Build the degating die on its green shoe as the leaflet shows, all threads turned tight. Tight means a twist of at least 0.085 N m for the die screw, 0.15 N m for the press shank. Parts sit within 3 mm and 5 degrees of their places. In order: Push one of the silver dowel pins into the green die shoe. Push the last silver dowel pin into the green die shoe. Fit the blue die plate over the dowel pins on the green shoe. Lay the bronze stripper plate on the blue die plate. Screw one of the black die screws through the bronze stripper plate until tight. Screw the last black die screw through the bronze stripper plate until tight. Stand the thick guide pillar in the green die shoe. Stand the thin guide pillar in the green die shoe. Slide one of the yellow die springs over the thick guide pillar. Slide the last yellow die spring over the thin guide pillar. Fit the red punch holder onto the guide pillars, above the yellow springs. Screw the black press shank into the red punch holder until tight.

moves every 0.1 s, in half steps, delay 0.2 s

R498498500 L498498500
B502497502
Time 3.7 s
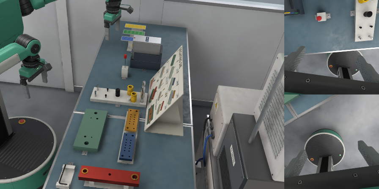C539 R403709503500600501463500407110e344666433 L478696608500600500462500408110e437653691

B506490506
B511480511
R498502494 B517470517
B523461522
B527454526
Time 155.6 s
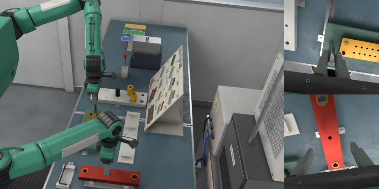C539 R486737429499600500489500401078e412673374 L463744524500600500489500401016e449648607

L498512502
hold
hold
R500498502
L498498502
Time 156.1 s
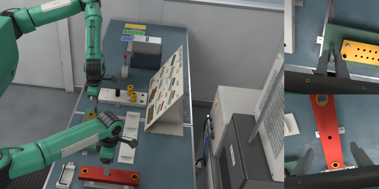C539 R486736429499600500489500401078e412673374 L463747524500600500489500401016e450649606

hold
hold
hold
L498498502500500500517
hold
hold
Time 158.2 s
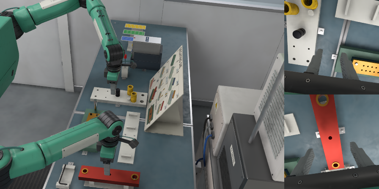C539 R486737429499600500489500401078e412673374 L487736539500600500489500401039e445647616

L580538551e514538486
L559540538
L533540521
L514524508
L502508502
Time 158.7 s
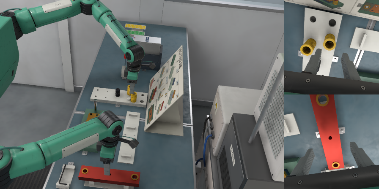C539 R487737429499600500489500401078e412673374 L508745552499600500489500401044e447656615

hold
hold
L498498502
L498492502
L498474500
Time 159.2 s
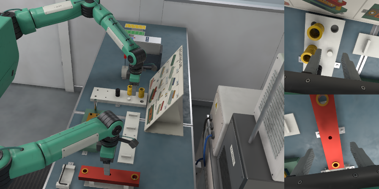C539 R486736429499600500489500401078e412673374 L510749553500600500489500401044e448659615

L498452500
L498428500
L496418500e492464502
L496428500e494466498
L496450500e496478496
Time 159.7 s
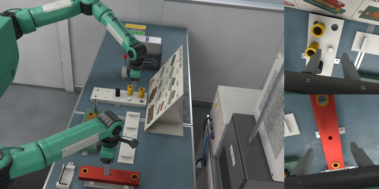C539 R486736429499600500489500401078e412673374 L510737553500600500489500401044e446652617

L498476500
hold
hold
hold
L508512510500506498500
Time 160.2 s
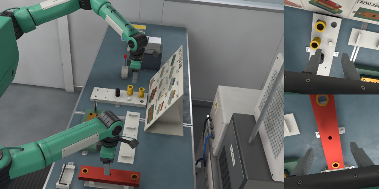C539 R486737429499600500489500401078e412673374 L510729553500600500489500401044e445649617

L519530521500510498500
L531548531500516500500
L539560537500520500500
L535560533500518500500
L525554525500514498500e512536486
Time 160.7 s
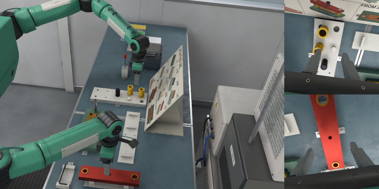C539 R486736429499600500489500401078e412673374 L514735557500600500482500402044e446653617

L514552512500508498500e511528484
L504552506
L500546502
L498534502
L498516500
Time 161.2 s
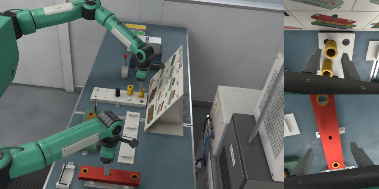C539 R486736429499600500489500401078e412673374 L520750563500600500472500404044e449663614

hold
hold
L498498500500500500460
L498498502500500500460
L498498502500500500470
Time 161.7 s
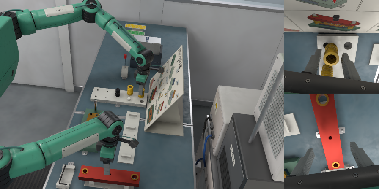C539 R486736429499600500489500401078e412673374 L520755563500600500472500404044e449665614

hold
hold
hold
L496474500
L496448500
L498426500e496464500
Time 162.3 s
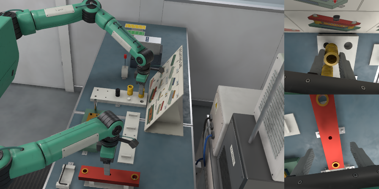C539 R486737429499600500489500401078e412673374 L520755563500600500472500404030e449665614

L494422498
L487428484500498500500
L473444465
L460454441500496500500
L447460422500496500500e505470474
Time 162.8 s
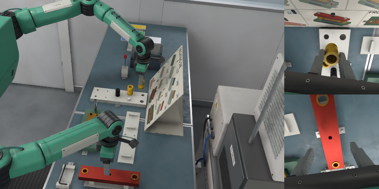C539 R486736429499600500489500401078e412673374 L519738561500600500473500404030e447657616

L441468414500496500500e507470468
L437474412500496500500e511478462
L437478410500496500500e511480458
L439482412500494500500e512482454
L439482410498494500500e512482452
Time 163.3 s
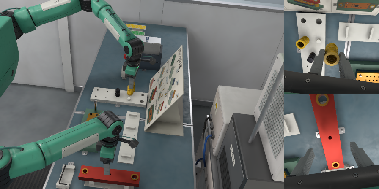C539 R486737429499600500489500401078e412673374 L503728537501600501477501403030e448647609

L437482410498496502500e512482446
L437480412500496500500
L437480412500494500500
L439482412
L439482412498496500500e508484430
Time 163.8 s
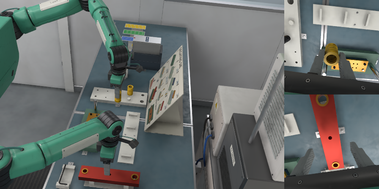C539 R486737429499600500489500401078e412673374 L487724512501600500482501402030e451642595

L437482410498494500500e504480426
L437482410e503486422
L437488412500496500500e503496422
L441492416500496500500e499494422
L446500426500496500500
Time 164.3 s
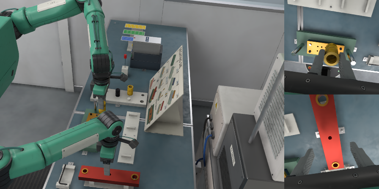C539 R486737429499600500489500401078e412673374 L472720490500600500485500401030e452637580

L458510441498496500500
L473518463498496500500
L485522483
L492514496
hold
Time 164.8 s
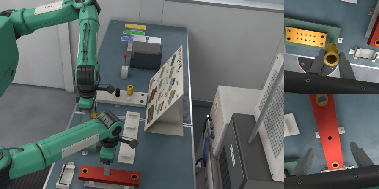C539 R486737429499600500489500401078e412673374 L462723474500600500489500401030e451637563

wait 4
L500498504
hold
hold
hold
L484506503500500498500
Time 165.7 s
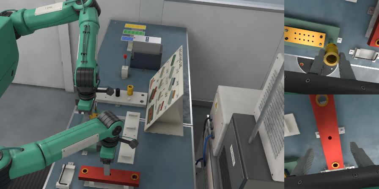C539 R486737429499600500489500401078e412673374 L461724474500600500489500401030e452639562

L472516505
L476524505
L488530506e504514492
L496540504e506520490
L498550502e508530488
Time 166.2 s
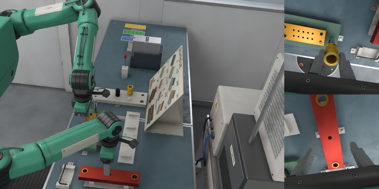C539 R486736429499600500489500401078e412673374 L457729474501600500489500401030e452640561

L498560502e508536486
L500564502
L498564504
L498556504
L498544502
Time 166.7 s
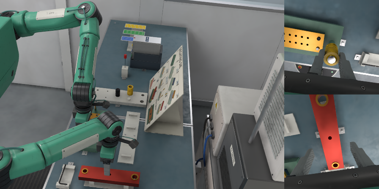C539 R486737429499600500489500401078e412673374 L457744474501600500489500401030e454646559

L500528502
L500512502
hold
hold
L498498504500500498514
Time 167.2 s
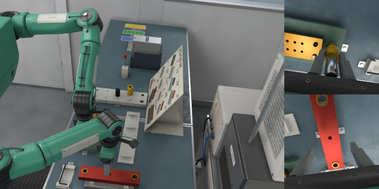C539 R486737429499600500489500401078e412673374 L457753474501600500489500401030e455653557

hold
L498498502500500500500
L498498502
L498494502
L498474502e498486504
L498448502e494468504
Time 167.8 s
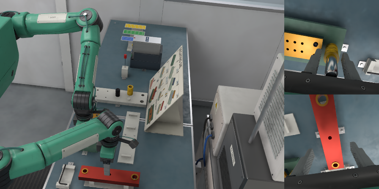C539 R486737429499600500489500401078e412673374 L457753474501600500489500401044e455653557

L498426502
L498416504
L502426512
L511446526
L524468553e500486552
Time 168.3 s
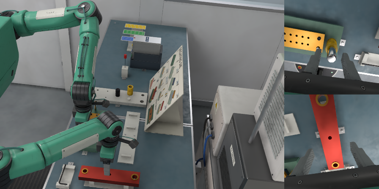C539 R486737429499600500489500401078e412673374 L457739475501600500489500401044e453644560

L537482577e502492572
L545494596e501498584
L547502600e499506584
L549508600500500502500e497510582
L549510598
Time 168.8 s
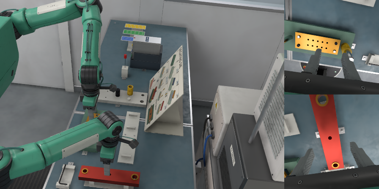C539 R486736429499600500489500401078e412673374 L467731492502600500489500401044e453640580

L547512598
L549512602
L549512600e486516570
L547512598e484514563
L547510598e482516561
